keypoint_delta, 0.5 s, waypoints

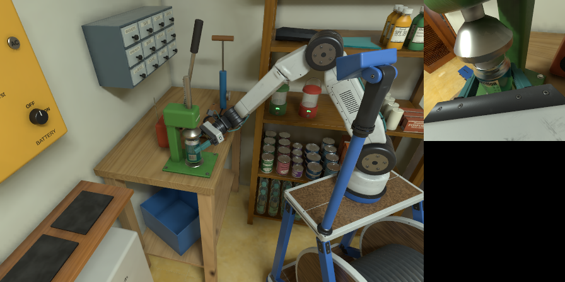R -99 620 846, -81 31 -50, -52 0 85, 64. Camera 1617, -2 58 82, 100 3 0

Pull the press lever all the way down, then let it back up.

R500500500511500482488500519
